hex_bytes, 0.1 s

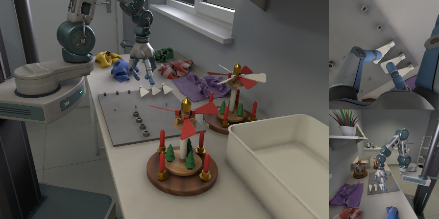R -90 462 1240, -1 100 -1, 92 1 40, 21, tips 0 -20 157, 124 0 138, 0 20 157, -124 0 138. Base. Camera 563, 1 45 89, 100 -3 0

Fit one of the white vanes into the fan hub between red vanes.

85C7F8877801812853DE0800800800800800800800800800800800800800800800
